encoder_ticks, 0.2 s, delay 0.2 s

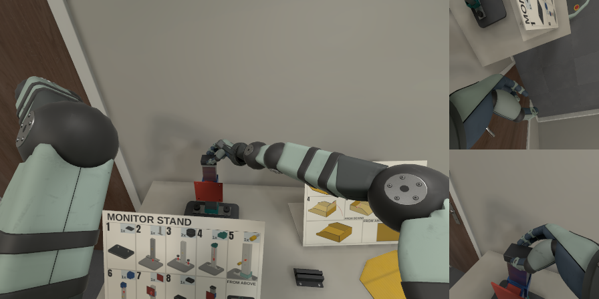R joints 115 1 49 69 5 -1 11, 644 142 295, 0 76 -65, 100 6 7, 27, tips 11 17 104, 19 55 105, 4 59 106, -9 36 46. L joints 131 -5 -63 77 -42 -56 -56, 441 512 352, -46 74 -49, -41 31 86, 17, tips 12 -19 105, 13 -60 105, 6 -37 62, -8 -34 55. Torso joints 739. Base. Head 9 36. Camera 142 15 707, 79 12 -60, 15 -99 0
3360,2065,2604,2839,2105,2032,2177,27,11,17,104,19,55,105,4,59,106,-9,36,46,3544,1996,1332,2926,1565,1406,1405,17,12,-19,105,13,-60,105,6,-37,62,-8,-34,55,739,0,0,2048,2149,2461

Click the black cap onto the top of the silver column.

3341,2087,2609,2865,2065,2078,2170,12,12,46,95,18,45,102,4,40,98,-9,36,46,3544,1996,1332,2926,1565,1406,1405,17,12,-19,105,13,-60,105,6,-37,62,-8,-34,55,739,0,0,2048,2149,2461
